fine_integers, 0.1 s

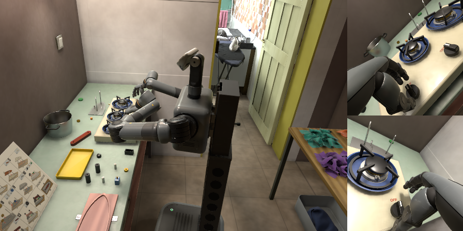R 491 -521 917, 4 -1 -100, 87 -49 4, 93, tips 16 -9 123, 28 100 125, 6 101 125, -17 97 121. L 435 -188 914, 1 -1 -100, -100 7 -1, 42, tips 17 -17 123, 26 -76 125, 6 -76 125, -13 -40 67. Base. Camera -32 1130 1762, 14 -86 -50, -98 -18 4
49140,-52081,91666,26836,15735,511,9318,1647,-903,12303,2844,9986,12498,560,10145,12453,-1709,9709,12119,43485,-18820,91413,21471,-22930,148,4249,1680,-1725,12321,2621,-7618,12461,560,-7630,12484,-1310,-4014,6663,0,0,0

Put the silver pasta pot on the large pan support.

49440,-51607,93856,26688,15909,541,7271,1649,231,12355,2746,8853,12481,560,8948,12453,-1613,8599,12120,43724,-18168,93338,21474,-22932,152,4272,1692,-1718,12318,2632,-7647,12480,560,-7638,12480,-1325,-4013,6674,-1,0,-2
